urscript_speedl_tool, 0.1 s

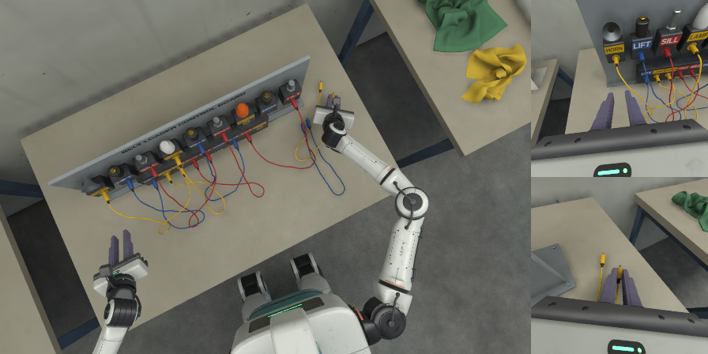R 246 1245 434, 14 71 69, 98 0 -19, 12. L -419 1045 -54, -32 70 63, 89 0 46, 26. Base. Camera 1284, 0 99 12, 100 0 0

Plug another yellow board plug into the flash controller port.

speedl(in_tool([0.057, 0.037, -0.198, 0.07, 0.03, -0.06]), a=5) # right
rq_move(254) # right
speedl(in_tool([0.000, 0.000, 0.000, 0.00, 0.00, 0.00]), a=5) # left
rq_move(202) # left
set_base([0.000, 0.000, 0.00])
